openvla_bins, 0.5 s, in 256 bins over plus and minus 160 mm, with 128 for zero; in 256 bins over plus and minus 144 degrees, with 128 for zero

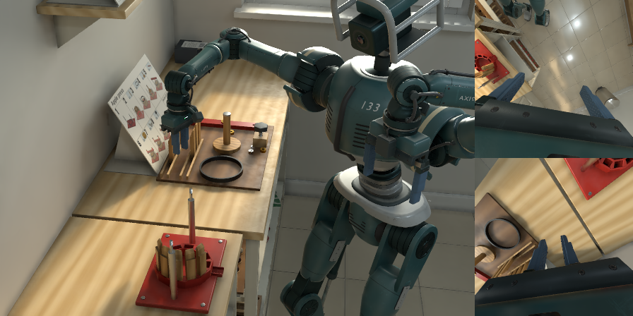R -168 -31 1844, -1 86 51, -55 42 -72, 28. L 302 48 1228, -1 85 52, 59 43 -69, 110. Base. Camera 1158, 1 -85 -52

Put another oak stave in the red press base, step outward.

105 85 229 128 154 144 65 128 128 128 128 128 128 255 128 128 128
